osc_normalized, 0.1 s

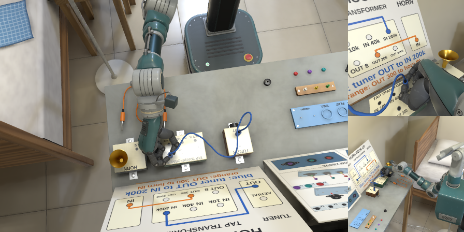R 670 -370 48, 51 48 -72, 69 -73 0, 3, tips 20 33 107, 19 57 107, 6 45 63, -10 43 56, -22 42 51. Camera 784 -353 835, -28 1 -96, 16 99 -3

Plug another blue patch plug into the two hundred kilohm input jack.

[-0.002, -0.001, -0.003, 0.000, 0.000, 0.000, 1.00, 0.000, 0.000, 0.000, 0.000, 0.000, 0.000, 0.000, 0.000, 0.000, 0.000, 0.000, 0.000, 0.000, 0.000, 0.000]
